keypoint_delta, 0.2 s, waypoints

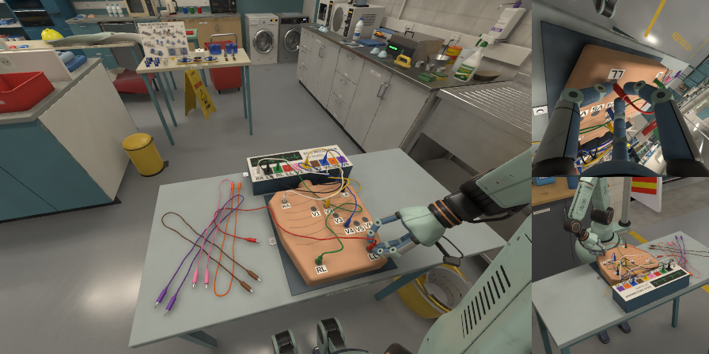R 290 495 234, -62 78 -6, -78 -62 -6, 18, tips 0 -21 147, 15 5 146, -14 6 146. Base. Head -13 46. Camera 587, 0 72 70, 100 0 0

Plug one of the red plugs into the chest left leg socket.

R468477497566526507547541505t500500500i502504500m497503500 B500500500 E500500
